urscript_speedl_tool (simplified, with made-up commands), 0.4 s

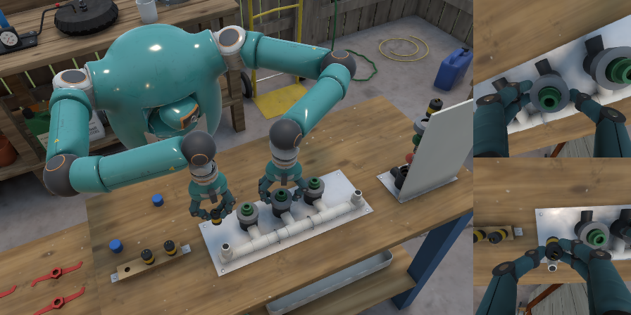R -122 757 512, 0 100 0, 92 0 39, 16, tips 0 -16 145, 12 17 146, -12 17 146. L 54 805 588, -2 100 0, 100 2 -7, 55, tips 0 34 145, 12 -38 147, -12 -38 147. Base. Camera 1725, -6 73 68, 100 9 0

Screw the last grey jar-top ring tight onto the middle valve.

right: speedl(in_tool([0.000, 0.000, 0.000, 0.00, 0.00, 0.00]), a=5)
right: rq_move(253)
right: set_thumb([0.000, 0.000, 0.000])
right: set_index([0.000, 0.000, 0.000])
right: set_middle([0.000, 0.000, 0.000])
left: speedl(in_tool([-0.005, 0.000, 0.002, -0.02, 0.00, 2.20]), a=5)
left: rq_move(184)
left: set_thumb([0.000, -0.073, -0.029])
left: set_index([0.000, 0.060, -0.016])
left: set_middle([0.000, 0.064, -0.018])
set_base([0.000, 0.000, 0.000])
